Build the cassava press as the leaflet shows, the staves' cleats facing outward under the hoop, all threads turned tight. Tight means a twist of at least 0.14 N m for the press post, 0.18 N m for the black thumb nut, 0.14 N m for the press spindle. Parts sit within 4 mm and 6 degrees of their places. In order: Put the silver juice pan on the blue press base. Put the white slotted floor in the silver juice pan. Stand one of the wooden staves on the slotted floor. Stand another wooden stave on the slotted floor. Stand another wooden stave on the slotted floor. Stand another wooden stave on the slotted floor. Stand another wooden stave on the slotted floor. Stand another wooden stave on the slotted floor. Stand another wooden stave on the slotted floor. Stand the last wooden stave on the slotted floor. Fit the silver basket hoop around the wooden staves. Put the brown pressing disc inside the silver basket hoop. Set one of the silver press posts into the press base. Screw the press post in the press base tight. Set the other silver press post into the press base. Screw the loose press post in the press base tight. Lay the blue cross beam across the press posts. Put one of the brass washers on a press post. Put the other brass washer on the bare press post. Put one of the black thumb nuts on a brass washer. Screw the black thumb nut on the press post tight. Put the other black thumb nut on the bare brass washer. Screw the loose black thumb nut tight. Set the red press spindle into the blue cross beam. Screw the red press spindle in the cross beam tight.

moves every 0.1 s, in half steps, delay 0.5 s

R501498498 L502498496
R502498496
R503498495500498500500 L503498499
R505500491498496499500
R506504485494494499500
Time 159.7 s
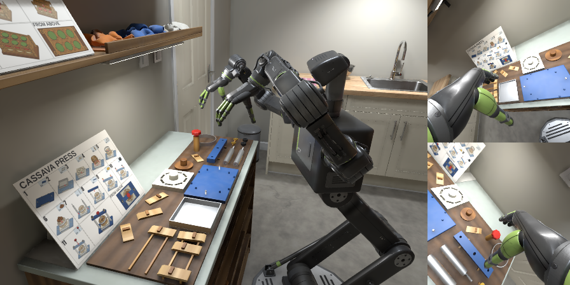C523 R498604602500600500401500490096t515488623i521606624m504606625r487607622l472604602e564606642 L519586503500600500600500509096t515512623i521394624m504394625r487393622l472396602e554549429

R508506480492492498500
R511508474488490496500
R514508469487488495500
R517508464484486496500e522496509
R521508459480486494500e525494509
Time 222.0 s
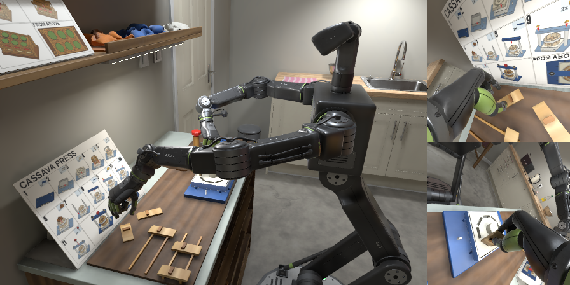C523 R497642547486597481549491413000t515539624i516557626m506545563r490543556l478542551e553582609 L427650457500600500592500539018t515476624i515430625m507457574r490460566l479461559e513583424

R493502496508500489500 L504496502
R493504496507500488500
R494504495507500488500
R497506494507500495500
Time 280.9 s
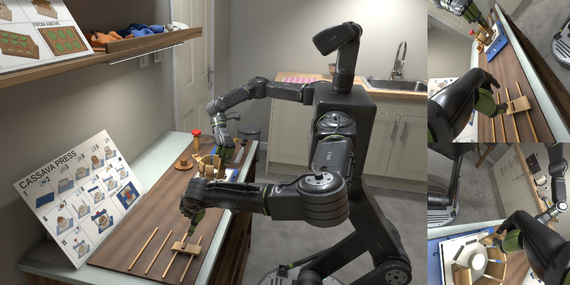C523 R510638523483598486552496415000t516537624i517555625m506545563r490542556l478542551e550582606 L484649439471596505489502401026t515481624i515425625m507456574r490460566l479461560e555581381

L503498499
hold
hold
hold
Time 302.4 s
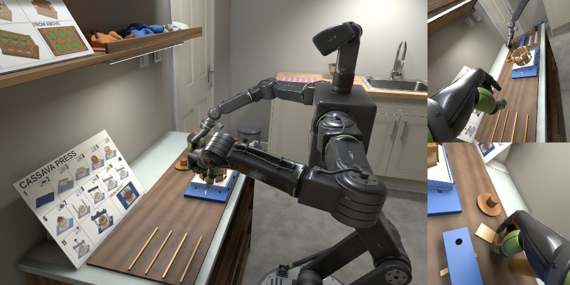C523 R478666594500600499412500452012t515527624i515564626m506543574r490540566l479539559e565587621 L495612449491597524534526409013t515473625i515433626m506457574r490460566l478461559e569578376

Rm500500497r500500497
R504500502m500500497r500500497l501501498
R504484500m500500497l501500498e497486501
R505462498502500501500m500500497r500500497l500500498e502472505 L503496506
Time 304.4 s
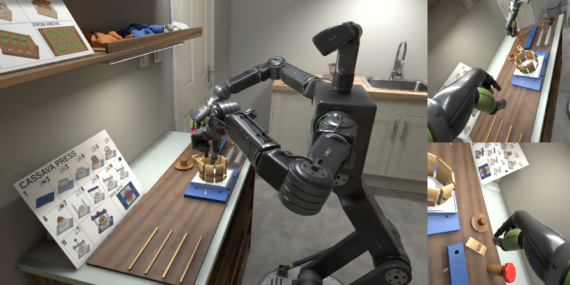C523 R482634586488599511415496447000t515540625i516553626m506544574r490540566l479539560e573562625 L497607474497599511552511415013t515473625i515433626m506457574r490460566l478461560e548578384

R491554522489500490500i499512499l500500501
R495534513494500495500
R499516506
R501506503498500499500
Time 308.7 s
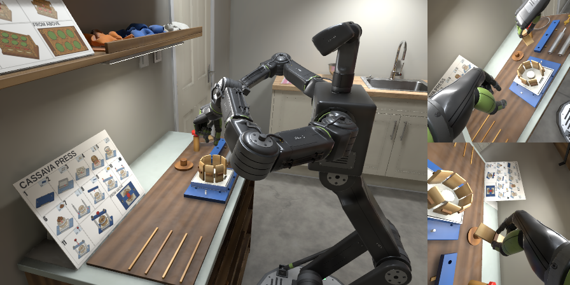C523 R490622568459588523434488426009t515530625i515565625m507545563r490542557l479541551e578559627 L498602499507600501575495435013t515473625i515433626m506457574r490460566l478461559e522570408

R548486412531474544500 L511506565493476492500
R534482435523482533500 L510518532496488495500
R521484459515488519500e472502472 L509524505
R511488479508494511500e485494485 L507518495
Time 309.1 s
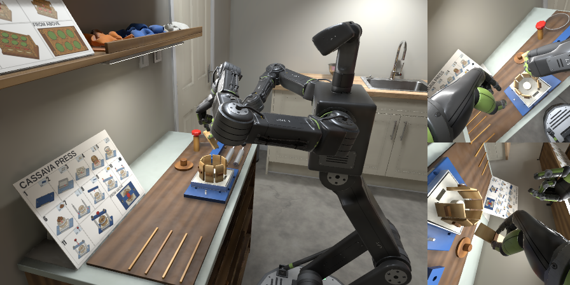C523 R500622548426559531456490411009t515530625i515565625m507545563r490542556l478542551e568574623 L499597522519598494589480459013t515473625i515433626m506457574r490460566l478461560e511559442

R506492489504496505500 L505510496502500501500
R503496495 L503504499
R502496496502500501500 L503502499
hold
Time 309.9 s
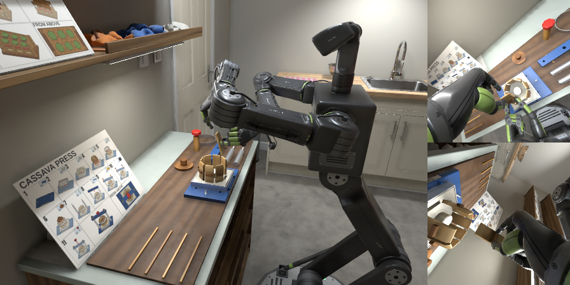C523 R509617530407527524475500403009t515530625i515565625m507545563r490542556l478542551e557578614 L501602533525597493593474474013t515473625i515433626m506457574r490460566l478461560e510559454

hold
L502498496
L500498496
R501498498
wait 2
L504502497t500497500i500503500
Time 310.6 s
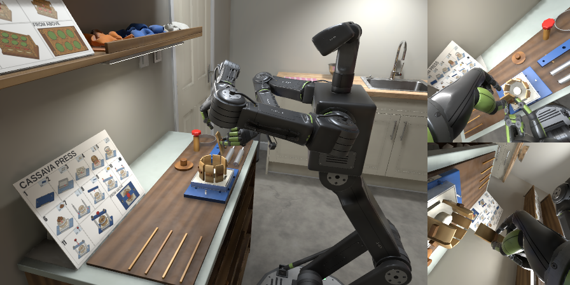C523 R509617530407527524475500403009t515530625i515565625m507545563r490542556l478542551e557578614 L501602533525597493593474474013t515473625i515433626m506457574r490460566l478461559e510559454

L507518495503500499500t501495499i501505499
L510534494t501490498i501509498m500500498r500500498l501500498
L512542495503498499500t500499500i500501500m500500501r501500500l501500500
L514540496t500497501i500503501m500500501r500500501e497516494
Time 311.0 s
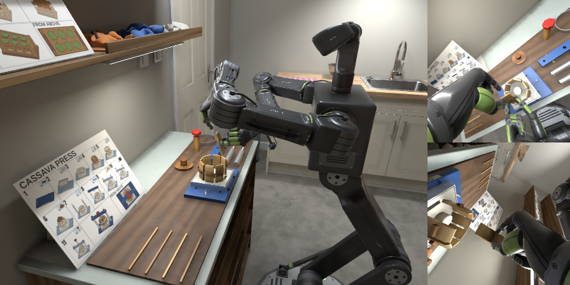C523 R509617530407527524475500403009t515530625i515565625m507545563r490542556l478542551e557578614 L501602533525597493593474474013t515473625i515433626m506457574r490460566l478461559e510559453

L511526497i500502501r500500501l500500501
L505512498t500496500i501505500
Lt500494500i501506500
Lt500494500i501506500
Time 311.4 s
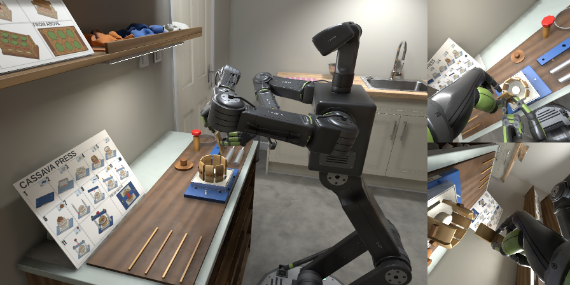C523 R509617530407527524475500403009t515530625i515565625m507545563r490542556l478542551e557578614 L502607533525597494593474474003t515466624i516440625m506457573r490460565l479461559e509562452

Lt500498499i500502499
Lt500495498i500506498m500500499
Lt500491496i501510496m500500497r500500497l500500498
Lt501488495i502513495l501500497
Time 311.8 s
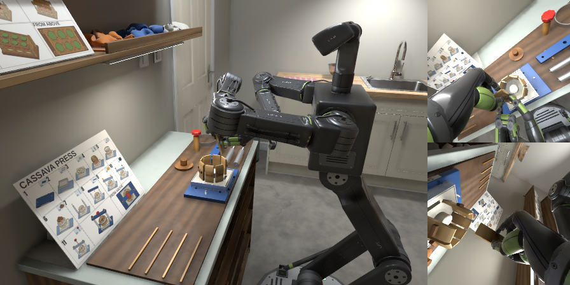C523 R509617530407527524475500403009t515530625i515565625m507545563r490542556l478542551e557578614 L504612532526597495593474474000t515464625i516442626m506457574r490460566l479461559e509564451

Lt501489496m500500497r500500497
Lt501488496m500500497r500500497l501499497
Rt501510498i501491498r500501500 Lm500500497r500500497
Rt500503499i500497499 Lm500500497r500500497l500500498
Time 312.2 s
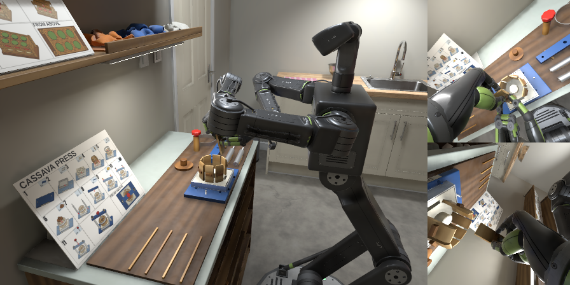C523 R509617530407527524475500403009t515530625i515565625m507545563r490542556l478542551e557578614 L504612532526597495593474474000t515463625i516443626m506457574r490460566l479461559e509564451

R503498499499500502500t500499500i500501500r500499500 Lm500500497r500500497l500500498
Rt500497500i500503500r500499500
Rt500495500i500505500 Lm500500497r500499497l500499498
hold
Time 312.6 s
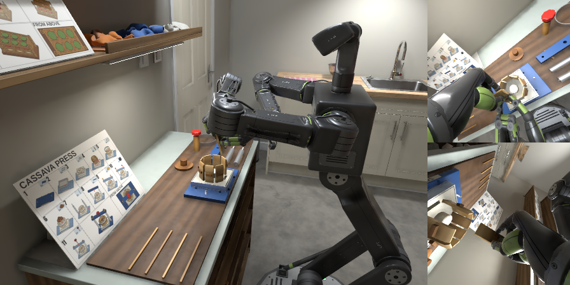C523 R509617530407527524475500403009t515530625i515565625m507545563r490542556l478542551e557578614 L504612532526597495593474474000t515462624i516444625m506456570r490460561l479460555e509564451

Ri500501500 L498498499m500500497l500499498
Rt500497500m500499503r500499502l500499502 L483504502
Rt500499500m500499506r500499503l501498505 L467510507m500499498r500499499l500499499
Rr500499507l500499504 L458512512
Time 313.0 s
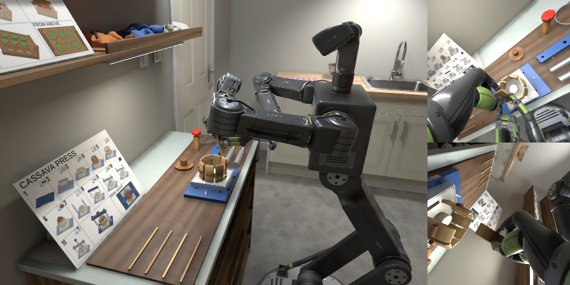C523 R509617530407526524475500403014t515528625i515568625m507545563r490542556l478542551e557579614 L504612532526597495593474474000t515462624i516444625m506456566r490460558l479460553e509564451

Rm499500506r500499506l500499503 L459510510
Rm500500502l501498503 L475506505500500500500r499498499
Rm500500502r500500502l501498503 L493500501
Rm500500502r500500502
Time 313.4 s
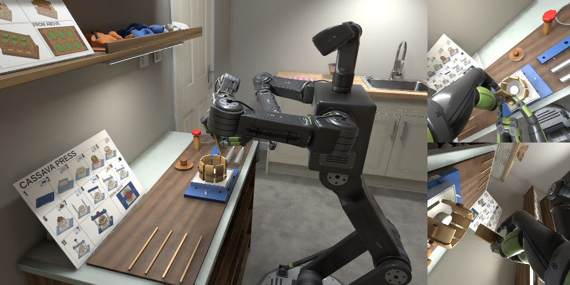C523 R510617530407526524475500403018t515524625i515569625m507544564r490541557l478541552e557579614 L501613533526597494593474474000t515462624i516444625m506456564r490459557l478459551e509565451

Rl500500502
R501498498m500500502r500500502
Rm500500502
R499500497m500500502l500501501
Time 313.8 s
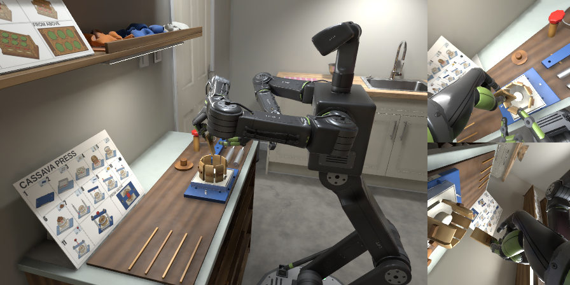C523 R509617530407526524475500403018t514524625i515569625m506544570r490540564l479539556e557579614 L494615535526596494593473474000t515462624i516444625m506455563r490457556l478458551e508567453

hold
hold
hold
R503498499498500499500
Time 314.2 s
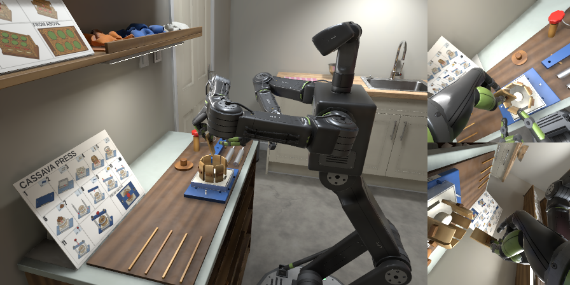C523 R509617530407526524475500403017t514524625i515569625m507544572r490540566l479538559e557579614 L494615535526596494593474474000t515462624i516444625m506455563r490457556l478458551e508567453

hold
hold
R499498502501502498500t501502500
R491504522501512489500t501506499i501496499r500500499l500500499
R478508545501522480500t500503500i500497500l501500500
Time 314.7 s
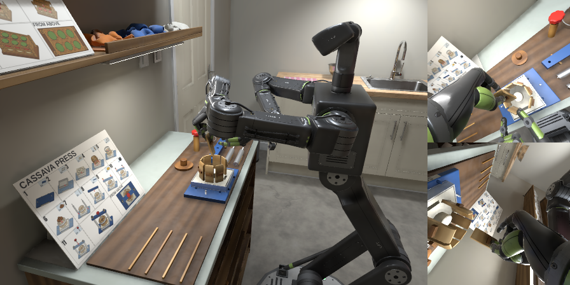C523 R509617530407526524475499403017t514524625i515569625m507543574r490540566l479539560e557579614 L494615535526596494593474474000t515462624i516444625m506455563r490457556l478458551e508567453

R471512573500532466500t500504499i500497500l500500499
R469514590498538456500t500507498i500494499m500500498r500500498l500500498e530448525 L506496497502500501500
R477510599489538451500t500499500i499500500m500500501r500500501l500500501 L529488488510500512500
R490502601480534451500l500500501 L555482477521498525500
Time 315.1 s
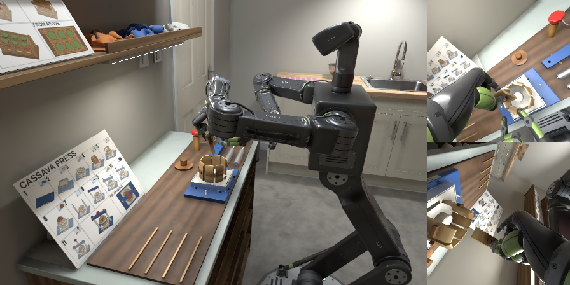C523 R509618530407528525473500404016t515525625i515569625m507543574r490540566l479539560e557579614 L494615535526596494593474474000t515462624i516444625m506455563r490457556l478458551e508567453

R508496597468526454500 L576480468528498533500
R519488596457522457500i500501500 L585486463531498536500
R533484596452520461500 L566510474524500528500e504508466
R544480598452516466500 L540536485514500516500
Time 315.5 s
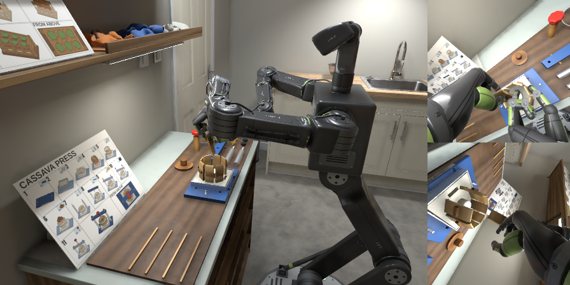C523 R503622548427550545452510413007t515532623i516564625m507543573r490540565l479539558e561572618 L495615534525597496593475474000t515462624i516444625m506455563r490457556l478458551e508567453

R554478594454512476500 L517556493
R563476592456510486500 L506566497
R570476586457508491500 L501572498
R573474584459508492500 L502568496e496542503
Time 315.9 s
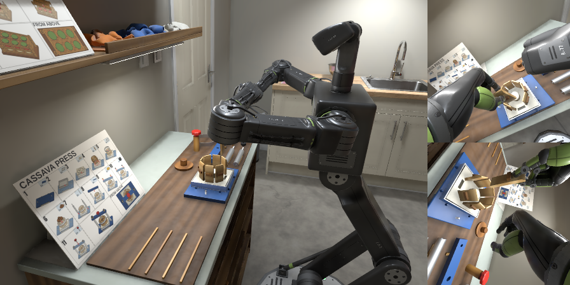C523 R507622572461584537438506422013t515527624i515566625m507543574r490540567l479539559e586566632 L510613528499598517596506473000t515462624i516444625m506455563r490457556l478458551e510567440

R577474581462508491500 L502556496e497532501
R575474573466508491500 L502540496e499522502
R558482553477504492500 L502524496e499514502
R538488531486502493500 L499510497
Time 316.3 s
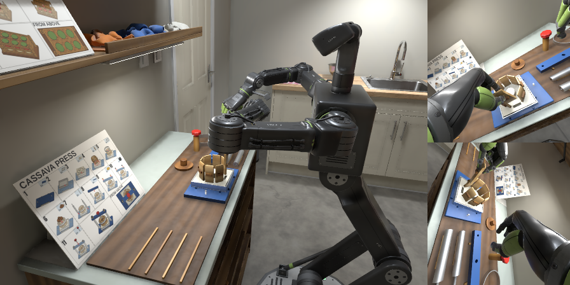C523 R518618589473596512433491427013t515527624i515566625m507543574r490540567l479539559e608571638 L512625528496598520596509473000t515462624i516444625m506455563r490457556l478458551e509573440

R519496512 L499504497
R509496505497500496500
R506496501 L501500498
R504498500
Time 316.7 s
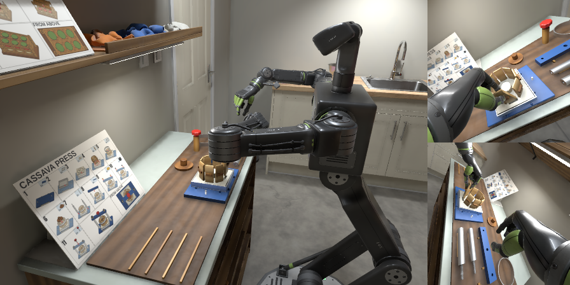C523 R534612606478597487427474436013t515527624i515566625m507543574r490540567l479539559e635580636 L513636528496598519596509473000t515462624i516444625m506455563r490457556l478458551e509581441

R503498499500500500500
hold
L502498496
hold
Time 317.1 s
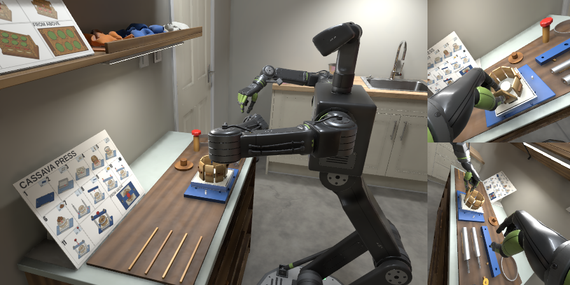C523 R537612608480597483426474438013t515527624i515566625m507543574r490540567l479539559e637581636 L512637528497598519596509473000t515462624i516444625m506455563r490457556l478458551e509581441

hold
hold
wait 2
R503496495
Lt502488497
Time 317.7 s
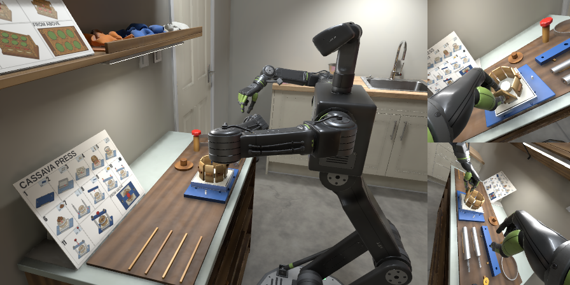C523 R537612609480597483426474438013t515527624i515566625m507543574r490540567l479539559e637581636 L512637528496598519596509473000t515462624i516444625m506455563r490457556l478458551e509581441

hold
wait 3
L501502498500494500500
L500508500500490500500
L500510500
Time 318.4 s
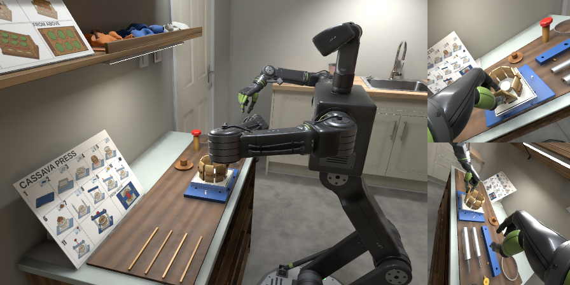C523 R537612608480597483426474437013t515527624i515566625m507543574r490540567l479539559e637581636 L512637528496598519596509473000t515462625i516444625m506455563r490457556l478458551e509581441

L501510498
L500506496
L500504491
L498502495496498498500
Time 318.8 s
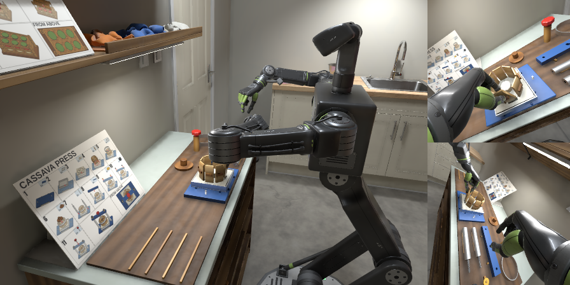C523 R537612608480597483426474438013t515527624i515566625m507543574r490540567l479539559e637581636 L512638528496598519597509476000t515462625i516444625m506455563r490457556l478458551e508582441

L496502503490498497500
L497502510488500498500
L499502511486500497500
L500502509486500497500
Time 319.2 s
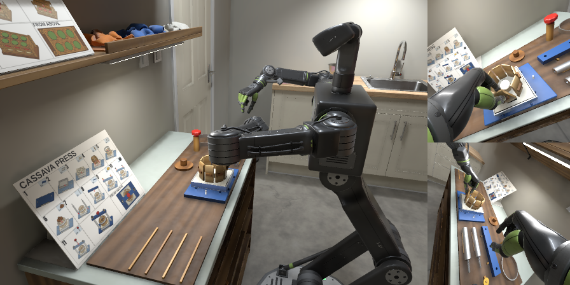C523 R537612608480597483426474438013t515527624i515566625m507543574r490540567l479539559e637581636 L512640527496598519597509477000t515462625i516444625m506455563r490457556l478458551e508584442

L503502508487500500500
L504504509489500503500
L505506507489500503500
L503506504492500503500
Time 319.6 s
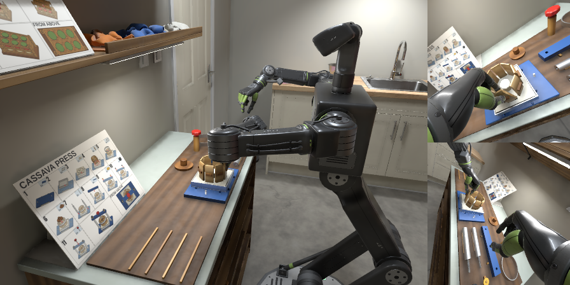C523 R537612608480597483426474438013t515527624i515566625m507543574r490540567l479539559e637581636 L511641529497599512597505478000t515462625i516444625m506455563r490457556l478458551e508583445

L499508502496500498500e501498512
L498506499499500497500e500494504
Le501500503
Re501506498
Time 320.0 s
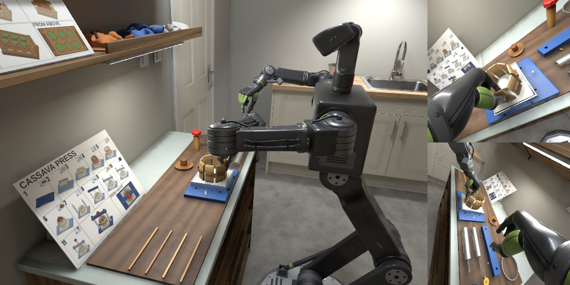C523 R537612608480597483426474438013t515527624i515566625m507543574r490540567l479539559e637581636 L512642531497600503597503477000t515462625i516444625m506455563r490457556l478458551e508582452

hold
R503498499
R501498498 L501498498
hold
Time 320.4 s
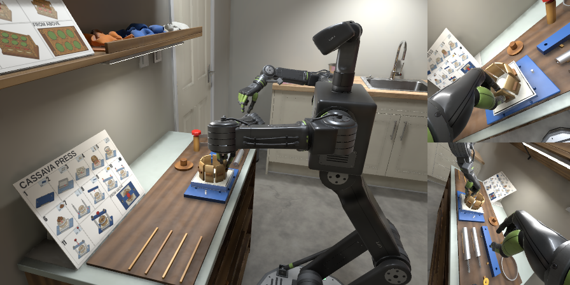C523 R537612608480597483426474437013t515527624i515566625m507543574r490540567l479539559e637581636 L511644531498600499597502477000t515462625i516444625m506455563r490457556l478458551e508581455

hold
R502496496
hold
hold
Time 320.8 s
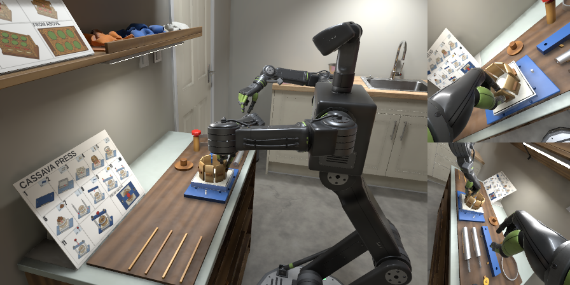C523 R538612609480597483426474438013t515527624i515566625m507543574r490540567l479539559e637581636 L511644531498600499597502477000t515462625i516445625m506455563r490457556l478458551e508582455

Ri500501500 Lt503487495i502511496
Rt500491502i499512501m499502506r500500501
Rt499472501i500533498m498515526r499501514l501497506
Rt499454494i502550489m496550540r496526542l499508531
Rt501451485i504545484m497571529r495567544l494544545
Rt501464483i503531484m499567508r498581524l488581522
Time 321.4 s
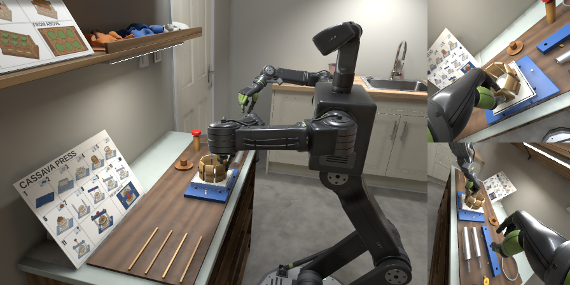C523 R537612608480597483426474437013t515527624i515566625m507543574r490540567l479539559e637581636 L511644531498600500597502477000t515462625i516445625m506455563r490457556l478458551e508582455

Rt498480487i504515491m501539495r500565497l488576494
Rt500492493i503507495r502531490l497541482
Rm501508496r501512493l502512490
R498502499t501501499i501499501m500503499r500503499l503503496 Lt501491497i501508497
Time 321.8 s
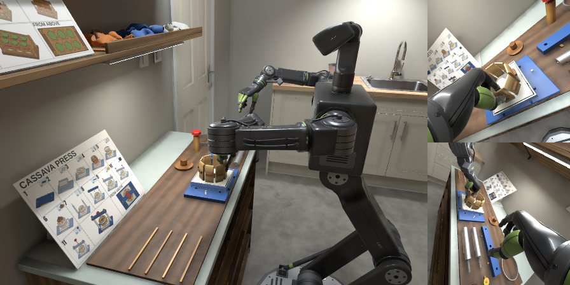C523 R537612608480597483426474438061t514502626i515598623m504558602r489542585l479537570e637581636 L511644531498600500597502477000t516462624i516444626m506455563r490457556l478458551e508582455

R484514510501504498500l501503497 Lt500498499i500502499
R464526522503508495500m500500501 Lt500501500i500499500
R446540535505512491500 Lt500503500i500497500
R436548541505516491500 Lt500505500i499495500m500500501
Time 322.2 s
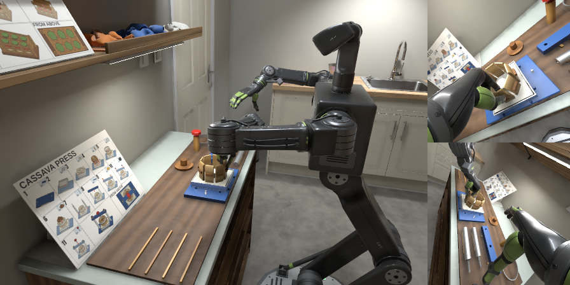C523 R537612608480597483426474437096t514465609i520629608m504625611r487626607l467619590e637581636 L511644531498600500597502477000t516462624i516444626m506455563r490457556l478458551e508582455

R434552544506518492500 Lt500508500i499492500m500499503r500501502l500501501
R433552546506516492500 L502494496m500500505r500502506l501502505
R434550544506516492500 L504480497t500505500i500495500m500502507r500502504l500502504
R432552543506516492500e420488498 L503462495i500498500m500502506r500502506l501502504
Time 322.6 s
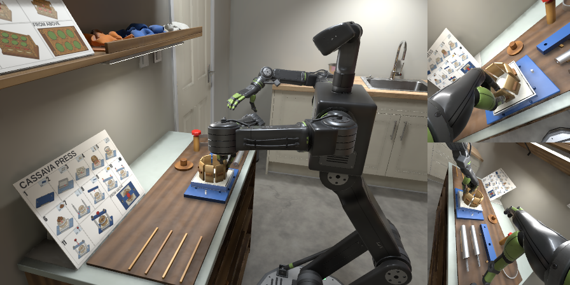C523 R532616612482597485423477440096t515466608i521628609m504628610r487629606l470624585e630579637 L511644531498600500597502477000t515464624i516443626m506455563r490457556l478458551e508582455

R431552545506516492500 L499450486497504496500m500500503r500501505l501501504
R430550547506518492500 L493446471492510489500m500500502l501500504
R434552544506518492500 L487456443485522481500m500500502
R432550543506516492500 L482466418480532474500r500500501
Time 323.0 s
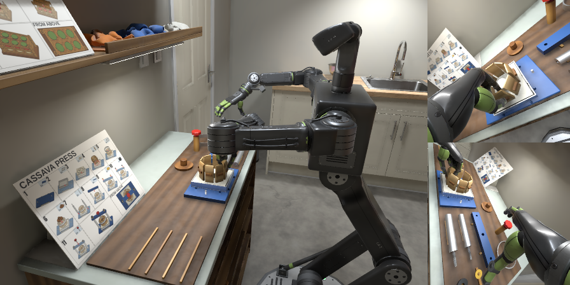C523 R519627621487599489416483448096t515466608i521628609m504628610r487629606l470624585e619577639 L511644531498600500597502477010t515470624i515436626m507455566r490458558l478459552e508582455

R432550543506516492500 L480472406478536468500m500500502r500500501
R435548542505516494500 L479472403478538468500e523480408
R455534530505512496500 L480472406487540473500e531486408
R474518520504508497500 L481472404499542477500
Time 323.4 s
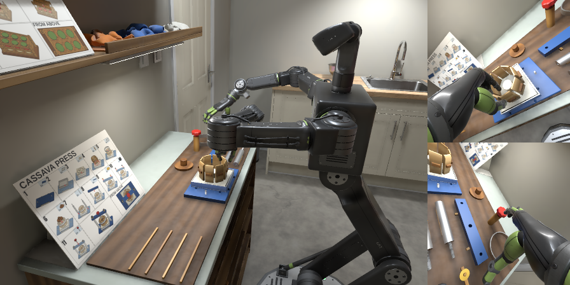C523 R505639631493600494410491458096t515466608i521628609m504628610r487629606l470624585e601576638 L511635529501600497597498474012t515473624i515434626m507456571r490460565l479461558e508577451

R488506510 L483472399512542481500
R495500502 L484472397524542485500
R498498499 L482472396531540493500
L482472396532536503500
